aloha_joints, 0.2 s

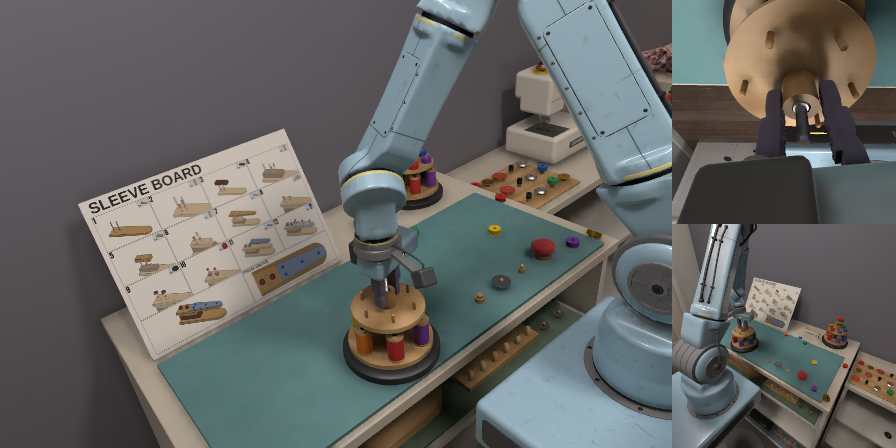R joints -6 27 34 131 -40 35 42, 370 204 127, 1 0 -100, 24 -97 0, 26. Torso joints 505. Camera -135 595 645, 72 -47 -51, -60 -79 -12
[-0.098, 0.469, 0.597, 2.286, -0.703, 0.604, 0.733, 0.36, 0.505]

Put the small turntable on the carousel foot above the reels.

[-0.098, 0.470, 0.597, 2.285, -0.703, 0.605, 0.732, 0.54, 0.505]
